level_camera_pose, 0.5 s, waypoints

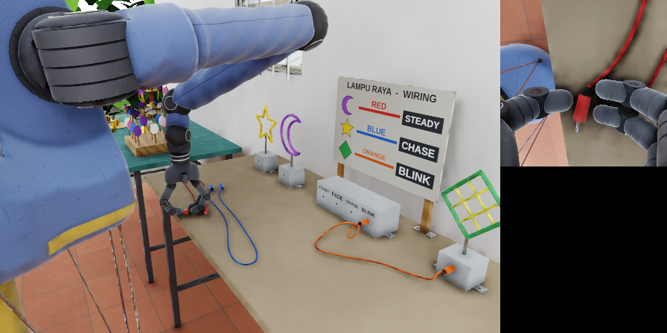R -218 559 1100, 2 100 2, 93 -3 36, 22, tips 0 -23 159, 15 22 160, -15 22 160. Base. Camera 562, -1 34 94, 100 2 0
R446640525502600502593497536022t500500500i500500500m500500500 B500500500

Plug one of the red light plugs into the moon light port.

R445640525501600501596499528022i500500501
